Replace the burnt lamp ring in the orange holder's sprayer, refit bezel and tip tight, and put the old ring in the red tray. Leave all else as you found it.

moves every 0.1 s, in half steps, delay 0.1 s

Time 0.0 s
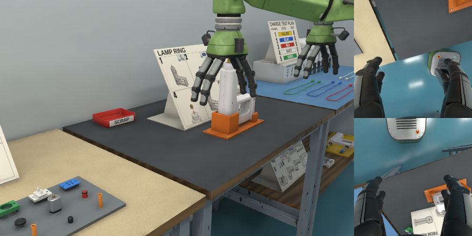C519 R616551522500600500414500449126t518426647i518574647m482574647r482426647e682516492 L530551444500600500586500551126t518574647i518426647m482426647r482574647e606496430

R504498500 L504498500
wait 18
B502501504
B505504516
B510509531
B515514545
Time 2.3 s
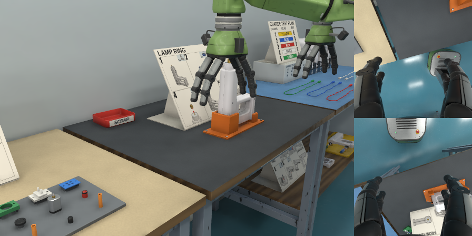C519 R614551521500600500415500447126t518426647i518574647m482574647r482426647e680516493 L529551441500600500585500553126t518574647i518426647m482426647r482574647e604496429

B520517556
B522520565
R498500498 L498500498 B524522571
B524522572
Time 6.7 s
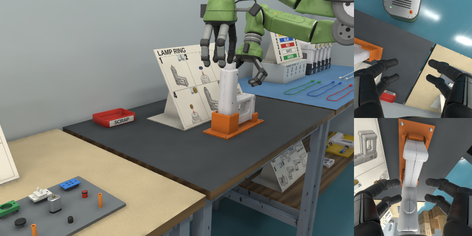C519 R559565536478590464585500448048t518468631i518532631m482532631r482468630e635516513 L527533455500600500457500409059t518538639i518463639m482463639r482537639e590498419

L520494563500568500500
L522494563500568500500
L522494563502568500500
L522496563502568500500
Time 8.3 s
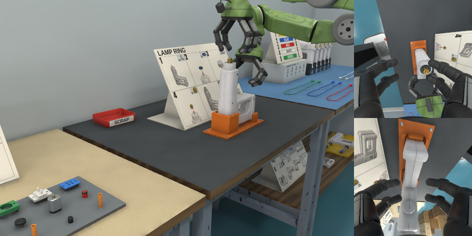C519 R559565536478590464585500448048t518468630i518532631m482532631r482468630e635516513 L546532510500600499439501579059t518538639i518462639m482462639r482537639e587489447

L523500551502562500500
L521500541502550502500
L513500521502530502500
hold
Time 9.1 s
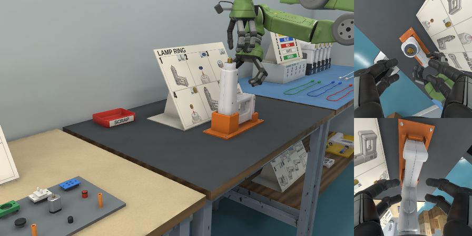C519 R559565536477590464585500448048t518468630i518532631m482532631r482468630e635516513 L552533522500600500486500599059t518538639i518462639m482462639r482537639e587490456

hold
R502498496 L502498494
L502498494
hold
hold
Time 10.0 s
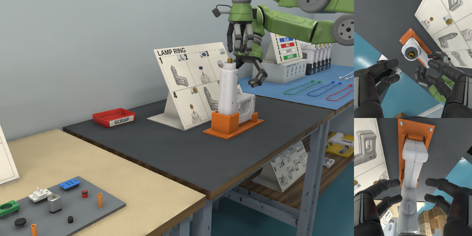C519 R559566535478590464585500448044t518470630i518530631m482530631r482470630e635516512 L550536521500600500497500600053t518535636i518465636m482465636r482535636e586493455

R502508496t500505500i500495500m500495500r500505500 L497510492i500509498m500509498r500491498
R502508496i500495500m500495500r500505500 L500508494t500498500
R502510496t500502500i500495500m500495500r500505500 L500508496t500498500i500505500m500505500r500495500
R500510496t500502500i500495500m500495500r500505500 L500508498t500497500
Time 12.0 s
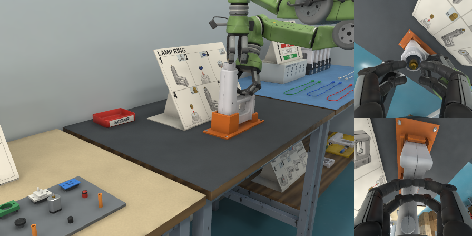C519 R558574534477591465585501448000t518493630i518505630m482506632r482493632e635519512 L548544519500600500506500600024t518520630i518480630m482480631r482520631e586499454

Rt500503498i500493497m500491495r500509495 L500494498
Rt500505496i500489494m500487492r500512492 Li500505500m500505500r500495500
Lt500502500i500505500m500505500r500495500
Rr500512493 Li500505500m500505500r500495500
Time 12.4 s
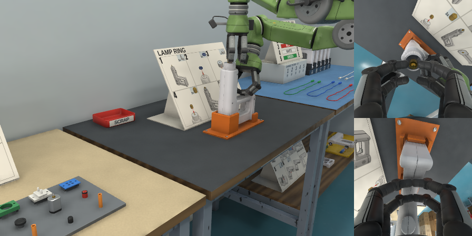C519 R558574534478591465585501448000t518493629i518504629m482505631r482494631e635519512 L548543519500600500506500600014t518515631i518485631m482485631r482515631e586498454

Li500499500m500505500r500495500
Li500499500m500505500r500495500
Lm500505500r500495500
Lm500505500r500495500
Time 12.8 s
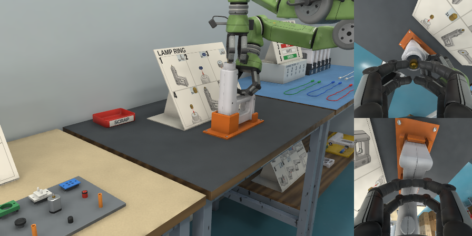C519 R558574534478591465585501448000t518493629i518504629m482505631r482494631e635519512 L548543519500600500506500600016t518517631i518485631m482491631r482509631e586498454

Lt500495498i500506497m500505497r500495497
Lt500488495i500516491m500513491r500487491
Lt500483490i500524484m500520483r500480483
Lt500486491i500521485m500519485r500481485
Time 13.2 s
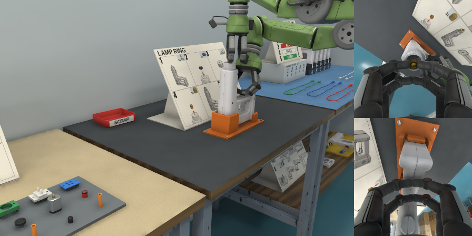C519 R558574534478591465585501448000t518493629i518504629m482505631r482494631e635519512 L548543519500600500506500600010t518514630i518487630m482494629r482506629e586498454

L502498498t500485491i500523485m500521485r500479485
Lt500483490i500525483m500523483r500477483
Li500526482m500523482r500477482
Lt500483489
hold
L502500498500494500500
L500500502500470500500
L500500506500444500500
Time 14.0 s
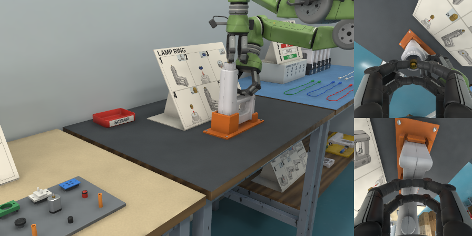C519 R558574534478591465585501448000t518493629i518504629m482505631r482494631e635519512 L548543519500600499502501600010t518513630i518487631m482494630r482506630e586498454

L499500508500432500500
L497500508502430500500
L497500508502430502500
L495500508500426502500
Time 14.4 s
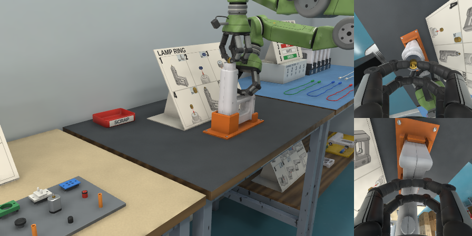C519 R558574534478591465585501448000t518493629i518504629m482505631r482494631e635519512 L548543521501600500454500589010t518513630i518487631m482494630r482506630e586495455

L491500509500412500500
L488498507500400500500
L486498505500392500500
L484500503502390500500
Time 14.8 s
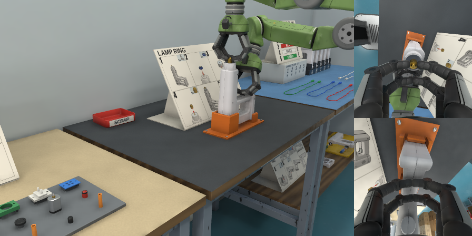C519 R558574534478591465585501448000t518493629i518504629m482505631r482494631e635519512 L546543523500600499408501540010t518513630i518487631m482494630r482506630e584490457

L484498499502390502500e490488503
Re498500502 L484498495500390502500e490500503
L483500491500390500500e490502501
L485500489500390500500e492500499
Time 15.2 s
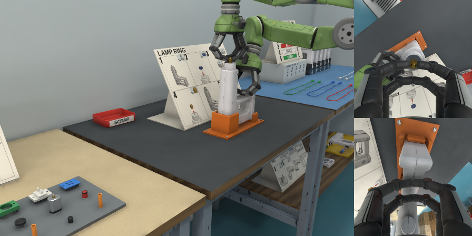C519 R558574534478591465585501448000t518493629i518504629m482505631r482494631e635519512 L542543523500600500408500460010t518513630i518487631m482494630r482506630e583487458

L489498485500390500500e494502496
L491498483500392500500e496504492
L493500482500390500500e497504492
L497500480498390500500e499504492
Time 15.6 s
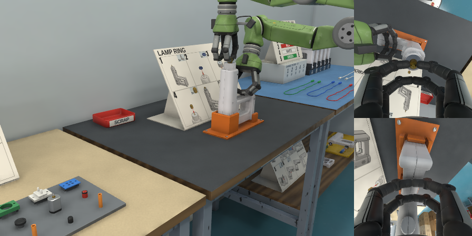C519 R558574534478591465585501448000t518493629i518504629m482505631r482494631e635518512 L540543521501600500466501406010t518513630i518487631m482494630r482506630e581488456

L501498480498390500500e503506490
L505498482498390500500e505504490
Re498506502 L509498483500390500500e507502490
L511500483500390500500e507502490
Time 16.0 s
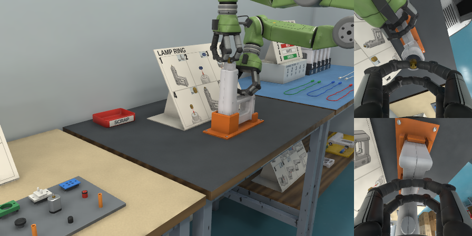C519 R558574534478591465585501448000t518493629i518504629m482505631r482494631e635518512 L540543517500600500546500411010t518513630i518487631m482494630r482506630e582489454

L513500487500390500500e507504492
L515498491498392500500e508500494
Re498500502 L518498493498392500500e508498496
Re498504502 L518500497500390500500e508498496
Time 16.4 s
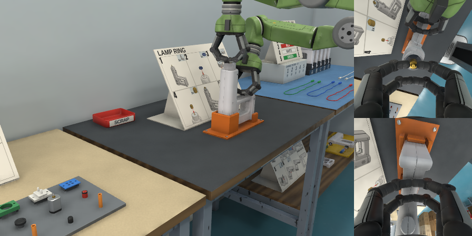C519 R558574534478591465585501448000t518493629i518504629m482505631r482494631e635518512 L542543515500600500596500473010t518513630i518487631m482494630r482506630e584489451

L518500499500390500500e506504500
L518498503500390498500e504500502
L516498507500390498500e502498506
Re498502502 L513498509500396500500e502492506
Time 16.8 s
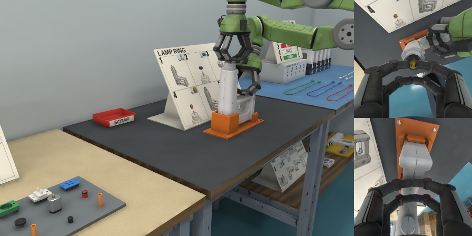C519 R558574534478591465585501448000t518493629i518504629m482505631r482494631e635519512 L546543515500600500585500552010t518513630i518487631m482494630r482506630e586490450

L508498505500436500500
L504500500500476500500
Lt500485490i500524484m500521484r500479484
Lt500489493i500519489m500516489r500484489
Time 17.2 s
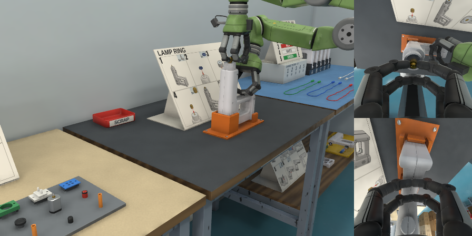C519 R558574534478591465585501448000t518493629i518504629m482505631r482494631e635519512 L547543517500600500559500581010t518513630i518487631m482494630r482506630e587488451

Lt500493496i500513494m500511494r500489494
Lt500497499i500505498m500504498r500496498
L500500498500502500500t500501500i500500501m500499500r500501500
Lt500501500i500499500
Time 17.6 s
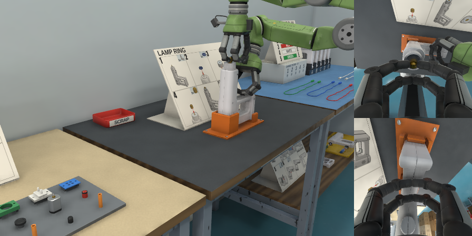C519 R558574534478591465585501448000t518493629i518504629m482505631r482494631e635519512 L547543517500600500559500581010t519514631i518487631m482494630r482506630e587488451

Lt500502500i500498500m500498500r500502500
Lt500502499i500498499m500498499r500502499
L500498498500508500500t500505500i500494500m500493500r500507500
L496498494500548500500t500506499i500493499m500489500r500511500
L491496489500590500500t500503500i500496500
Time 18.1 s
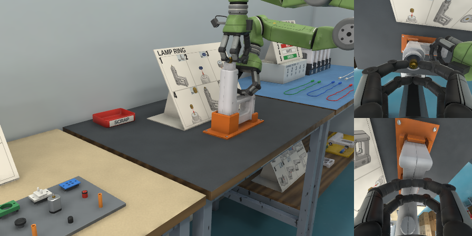C519 R558574534478591465585501448000t518493629i518504629m482505631r482494631e635519512 L547543517500600500562500579017t519517630i518484631m482491630r482509630e587489451

L487498489500610500500i500499499
Re498498502 L484498493502614500500t500498500i500501500e488524505
Re498496502 L484500497500616498500e485524509
L482500499500616500500t500499500
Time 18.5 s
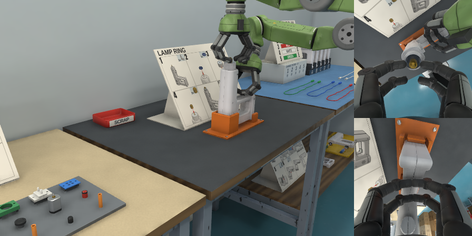C519 R558574534478591465585501448000t518493629i518504629m482505631r482494631e635519512 L545543515500600500599500516024t519520630i518480631m482482630r482518630e586492451

L484498503500616500500
L486498507500616500500
L489498511500616500500
L491500513502616500500
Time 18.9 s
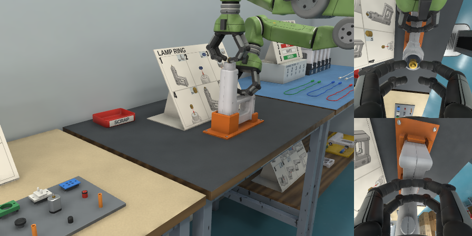C519 R558574534478591465585501448000t518493629i518504629m482505631r482494631e635518512 L541543516500600500576499435022t519519630i518481631m482481630r482519630e583495453

L495500514502616500500
L499498514500616500500
L503498516500616500500
L507498516502616500500
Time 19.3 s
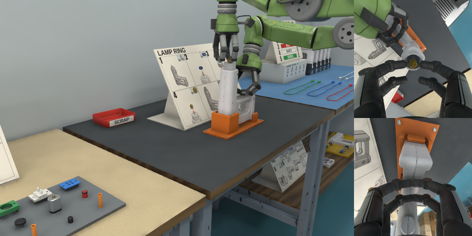C519 R558574534478591465585501448000t518493629i518504629m482505631r482494631e635518512 L539543519500600500500500400022t519519630i518481631m482481630r482519630e581497457

L509498513502616500500
L511500509500616500500
L514498507500616500500
L518498505502616500500
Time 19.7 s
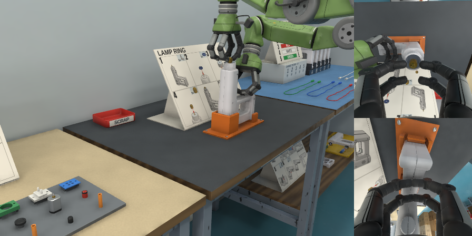C519 R558574534478591465585501448000t518493629i518504629m482505631r482494631e635518512 L541543523501600500424500435022t519519630i518481631m482481630r482519630e581499459

L518498503502616500500
L518500499500616500500
L518500495500616500500
L515502491500608500500e510510495
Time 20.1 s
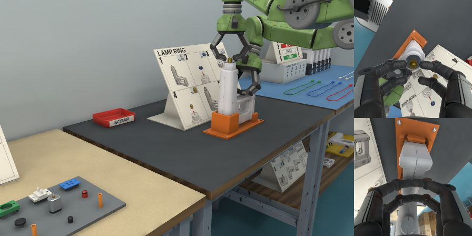C519 R558574534478591465585501448000t518493629i518504629m482505631r482494631e635518512 L545543524501600500401501516022t519519630i518481631m482481630r482519630e582502460

L511500491500566500500e506502496
Re498506502 L504498496500524500500e502496498
hold
hold
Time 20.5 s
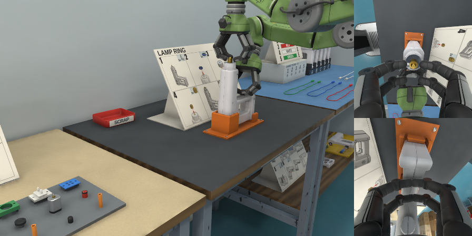C519 R558574534478591465585501448000t518493629i518504629m482505631r482494631e635518512 L547543523500600500422500563022t519519630i518481631m482481630r482519630e584503459

hold
L502498498
Lt500495500i500505500m500505500r500495500
hold
Li500505500
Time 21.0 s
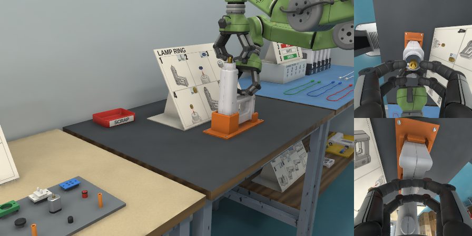C519 R558574534478591465585501448000t518493629i518504629m482505631r482494631e635519512 L547543523500600499422501563021t519518630i518481631m482482630r482518630e584503459

Lt500497500i500505500m500505500r500495500
Lt500502500i500505500m500505500r500495500
Li500500499m500505500r500495500
Li500499499m500505500r500495500
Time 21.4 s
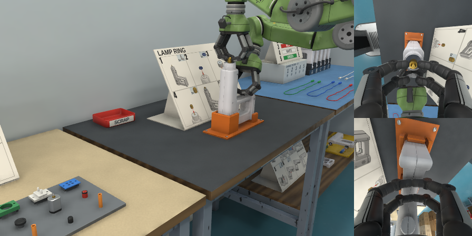C519 R558574534478591465585501448000t518493629i518504629m482505631r482494631e635519512 L547543523500600499422501563013t519515631i518486631m482488630r482512630e583503459

Li500499499m500505500r500495500
Lm500505500r500495500
Lt500496499i500504498m500502498r500497498
Lt500492497i500510495m500508495r500492495
